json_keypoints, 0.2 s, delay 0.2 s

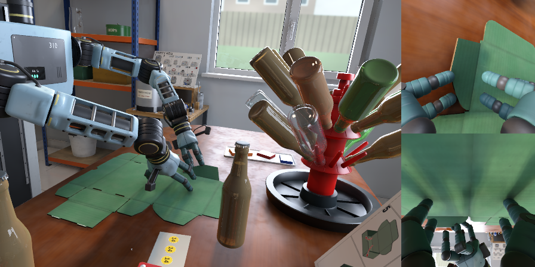R 564 -19 775, 4 64 -77, -100 5 -2, 108, tips 18 -62 131, 19 62 130, -19 62 131, -19 -62 131. L 616 90 766, 52 -30 -80, 13 -90 41, 34, tips 19 25 110, 19 -25 109, -19 -25 109, -19 25 109. Base. Camera 811 -697 1136, -23 93 -29, 96 26 7
{"right": {"points": [558.9, -96.0, 867.4, 628.1, -22.1, 776.6, 500.2, -16.0, 774.4], "thumb": [18.5, -62.2, 131.0], "index": [18.6, 62.1, 130.5], "middle": [-18.6, 61.5, 131.0], "ring": [-18.6, -61.5, 131.0]}, "left": {"points": [553.9, 125.9, 862.3, 619.8, 66.0, 777.4, 612.9, 114.9, 754.9], "thumb": [18.6, 25.3, 109.8], "index": [18.6, -25.2, 109.4], "middle": [-18.6, -24.9, 109.1], "ring": [-18.6, 24.8, 109.5]}, "base": [0.0, 0.0, 0.000]}

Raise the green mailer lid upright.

{"right": {"points": [561.0, -95.9, 853.1, 617.7, -20.5, 759.9, 504.8, -16.6, 762.9], "thumb": [22.4, -54.5, 133.2], "index": [18.6, 59.1, 132.3], "middle": [-18.6, 61.2, 131.0], "ring": [-18.6, -61.2, 131.0]}, "left": {"points": [561.4, 93.6, 862.9, 643.3, 63.8, 776.3, 620.2, 105.9, 755.7], "thumb": [18.6, 25.3, 109.7], "index": [18.6, -23.2, 109.3], "middle": [-18.6, -25.6, 109.0], "ring": [-18.6, 25.3, 108.9]}, "base": [0.1, 0.1, 0.000]}
